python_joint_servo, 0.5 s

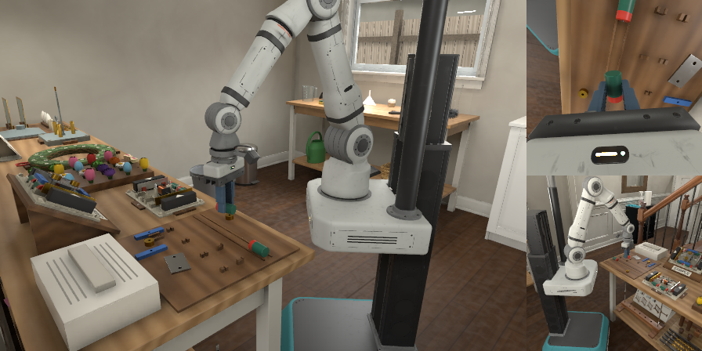R joints -33 16 127 0 37 60, 397 218 86, 0 0 -100, 46 89 0, 24. Torso joints 406. Base. Camera 257 1040 459, 5 -94 -33, -100 -6 0
arm.servo_j([-0.571, 0.282, 2.212, 0.007, 0.646, 1.040])
arm.gripper.move(0.024)
torso.move(0.406)
base.move(0.000, 0.000, 0.000)

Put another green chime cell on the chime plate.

arm.servo_j([-0.313, 0.393, 2.028, 0.002, 0.716, -0.161])
arm.gripper.move(0.000)
